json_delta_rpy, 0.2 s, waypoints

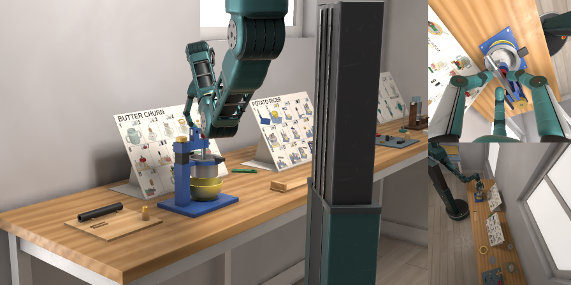R 185 -518 249, 1 -2 -100, 23 97 -1, 30, tips 0 -23 153, 20 12 153, -20 12 152. Base. Camera 215 1206 567, -4 -98 -21, -100 4 0

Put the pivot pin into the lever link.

{"arm": {"position": {"x": 0.0, "y": 0.1, "z": -0.1}, "grip": 0.21, "thumb": {"thumb_x": 0.0, "thumb_y": -0.7, "thumb_z": 0.1}, "index": {"index_x": 0.0, "index_y": 0.3, "index_z": 0.0}, "middle": {"middle_x": -0.6, "middle_y": 0.2, "middle_z": 0.0}}}
